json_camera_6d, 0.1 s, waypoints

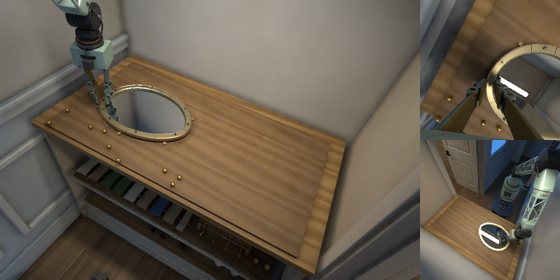R -441 -176 1145, -10 68 73, 99 13 2, 26. Base. Camera 817, 10 -67 -73
{"arm": {"position": [-0.441, -0.176, 1.145], "rotation": [0.081, -0.726, 0.683, 0.992, 0.127, 0.018], "gripper": 0.026}, "base": [0.000, 0.000, 0.000]}

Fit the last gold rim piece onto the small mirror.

{"arm": {"position": [-0.441, -0.174, 1.147], "rotation": [0.084, -0.727, 0.682, 0.991, 0.133, 0.020], "gripper": 0.016}, "base": [0.000, 0.000, 0.000]}
